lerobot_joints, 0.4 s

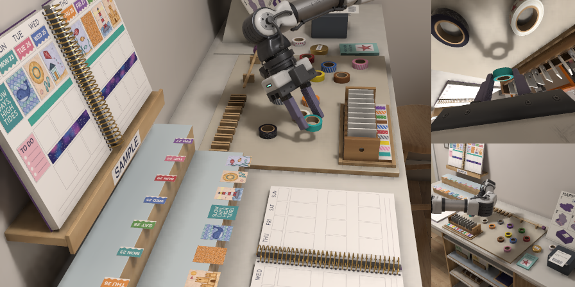R joints 37 81 -95 90 -66 95 -99, 666 125 65, -53 20 -82, -44 -89 6, 41. Torso joints 645. Camera 442 1105 647, 35 -77 -53, -93 -37 -8
{"j1.pos": 37.5, "j2.pos": 80.8, "j3.pos": -95.1, "j4.pos": 90.2, "j5.pos": -65.8, "j6.pos": 94.5, "j7.pos": -99.2, "grip.pos": 37, "t1.pos": 645.1}

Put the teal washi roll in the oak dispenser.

{"j1.pos": 39.0, "j2.pos": 91.2, "j3.pos": -95.2, "j4.pos": 108.2, "j5.pos": -72.0, "j6.pos": 87.7, "j7.pos": -69.1, "grip.pos": 34, "t1.pos": 645.2}
